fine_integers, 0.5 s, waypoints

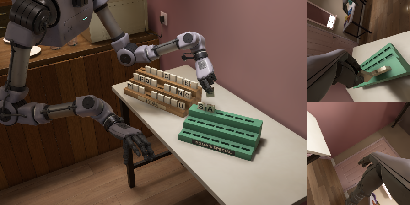R 422 -327 214, 38 -48 -79, 86 -13 49, 96, tips 15 -12 123, 26 105 124, 5 106 125, -16 106 122, -40 102 103. L 578 203 215, 43 9 -90, -12 99 4, 7, tips 15 -35 125, 21 -57 126, 5 -58 126, -12 -43 56, -28 -39 52. Base. Camera 756 -1142 965, -27 81 -52, 96 29 -4
42181,-32655,21368,19696,15068,152,9600,1501,-1206,12306,2592,10544,12443,500,10634,12532,-1610,10620,12174,-3973,10203,10318,57841,20345,21526,-1426,26820,938,739,1457,-3509,12470,2131,-5718,12600,500,-5779,12577,-1177,-4284,5567,-2758,-3944,5162,0,0,0

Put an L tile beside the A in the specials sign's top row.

42193,-32654,21377,19708,15085,158,9600,1499,-1201,12307,2591,10539,12445,500,10631,12533,-1610,10615,12175,-3972,10200,10320,62256,17188,17472,3931,25619,1898,0,1572,-4647,12119,2083,-5143,12388,500,-5279,12364,-1167,-4288,5560,-2727,-3911,5189,-2,-2,0
